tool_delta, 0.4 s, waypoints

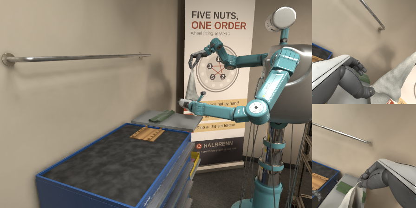R 249 101 1431, -36 89 -28, -84 -17 51, 0, tips 14 44 125, 23 51 126, 7 52 127. L 201 310 1278, 32 16 93, 94 4 -33, 50, tips 15 -14 124, 21 -79 126, 4 -79 125. Base. Camera 1439, 0 24 97, 100 1 0

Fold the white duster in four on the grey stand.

R495503498490495521501t504529486i496479490m498489494 L502511510518502497499t500500500i500500500m500500500 B500500500
